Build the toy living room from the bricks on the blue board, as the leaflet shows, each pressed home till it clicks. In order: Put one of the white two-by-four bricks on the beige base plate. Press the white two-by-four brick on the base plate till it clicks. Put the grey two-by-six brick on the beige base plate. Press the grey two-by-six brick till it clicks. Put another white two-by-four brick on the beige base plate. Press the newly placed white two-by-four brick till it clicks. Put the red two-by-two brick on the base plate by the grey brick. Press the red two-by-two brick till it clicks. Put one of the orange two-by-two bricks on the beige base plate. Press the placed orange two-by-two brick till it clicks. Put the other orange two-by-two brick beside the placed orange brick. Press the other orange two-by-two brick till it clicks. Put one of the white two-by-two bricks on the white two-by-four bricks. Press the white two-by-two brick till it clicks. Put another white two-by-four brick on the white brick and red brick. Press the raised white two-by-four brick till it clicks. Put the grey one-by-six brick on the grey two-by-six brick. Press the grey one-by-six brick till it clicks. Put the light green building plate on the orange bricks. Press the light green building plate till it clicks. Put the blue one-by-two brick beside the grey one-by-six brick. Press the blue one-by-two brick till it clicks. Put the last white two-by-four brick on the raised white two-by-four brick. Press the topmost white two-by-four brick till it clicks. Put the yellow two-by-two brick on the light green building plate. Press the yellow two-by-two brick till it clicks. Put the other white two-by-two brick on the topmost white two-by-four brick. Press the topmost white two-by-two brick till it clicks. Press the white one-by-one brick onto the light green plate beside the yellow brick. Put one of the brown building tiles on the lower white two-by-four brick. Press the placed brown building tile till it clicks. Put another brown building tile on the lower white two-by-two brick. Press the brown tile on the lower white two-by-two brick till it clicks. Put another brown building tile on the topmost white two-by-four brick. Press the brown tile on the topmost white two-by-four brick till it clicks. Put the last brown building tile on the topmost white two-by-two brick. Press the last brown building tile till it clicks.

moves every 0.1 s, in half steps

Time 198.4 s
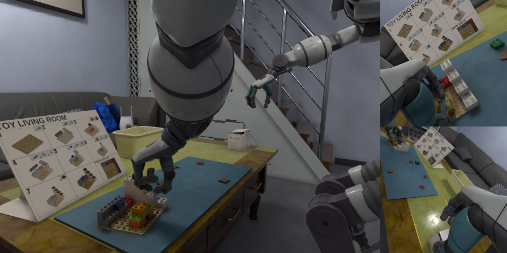C509 R594522584500600500402500481050t522523653i530593655m506593654e720424569 L473572409500600500595500469002t524459634i528429636m509444578e505454303

L484522495
L493514498
L498504501501500502500
hold
hold
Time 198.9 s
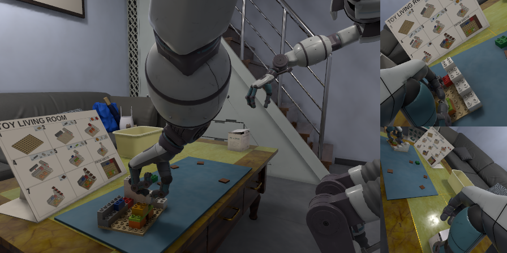C509 R594522584500600500402500481050t522523653i530593655m506593654e720424569 L472574409500600500596500471002t524459634i528429636m509444578e504456305

L499502498506496498500
L499504498512494493500
L498506497517492492500
L499506498515494493500
L500506497509496496500
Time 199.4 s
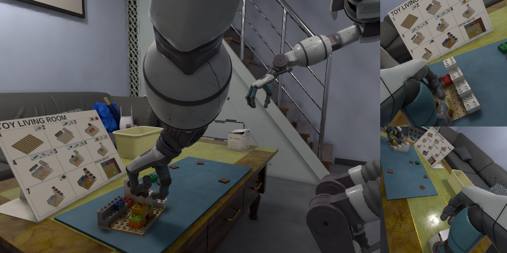C509 R594522584500600500402500481050t522523653i530593655m506593654e720424569 L472576409504599510597498475002t524459634i528429636m509444578e506455303

L500506500
L498508501
L500510503
L500506503
L502506503
